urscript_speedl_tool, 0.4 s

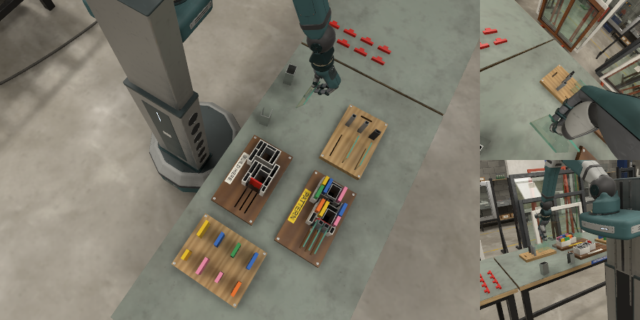R 276 929 594, -27 95 19, 82 32 -47, 0, tips 15 40 125, 21 54 125, 4 54 126. Base. Camera 1960, 2 94 33, 100 -2 0

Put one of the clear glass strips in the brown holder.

speedl(in_tool([0.000, 0.000, 0.000, 0.00, 0.00, 0.00]), a=5)
rq_move(255)
set_thumb([0.000, 0.000, 0.000])
set_index([0.000, 0.000, 0.000])
set_middle([0.000, 0.000, 0.000])
set_base([-0.289, -0.001, 0.010])
